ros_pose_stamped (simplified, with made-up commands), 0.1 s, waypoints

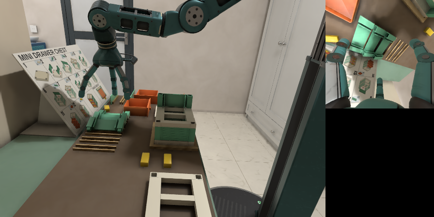R 551 262 137, -9 22 -97, -36 90 23, 148, tips 0 -85 153, 73 42 152, -73 42 152. Base. Camera 138 769 345, 35 -86 -38, -92 -40 5
pose: {position: {x: 0.5507, y: 0.2622, z: 0.1365}, orientation: {x: 0.188, y: -0.975, z: -0.115, w: 0.023}}
gripper: {position: 0.1478}
thumb: {thumb_x: 0.0000, thumb_y: -0.0854, thumb_z: 0.1527}
index: {index_x: 0.0728, index_y: 0.0420, index_z: 0.1521}
middle: {middle_x: -0.0728, middle_y: 0.0420, middle_z: 0.1524}
base: {forward: 0.0000, left: 0.0000, turn_left: 0.000}

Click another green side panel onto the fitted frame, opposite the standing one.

pose: {position: {x: 0.5509, y: 0.2623, z: 0.1027}, orientation: {x: 0.189, y: -0.975, z: -0.113, w: 0.022}}
gripper: {position: 0.1476}
thumb: {thumb_x: 0.0000, thumb_y: -0.0856, thumb_z: 0.1527}
index: {index_x: 0.0733, index_y: 0.0419, index_z: 0.1519}
middle: {middle_x: -0.0733, middle_y: 0.0418, middle_z: 0.1523}
base: {forward: 0.0002, left: 0.0000, turn_left: 0.000}
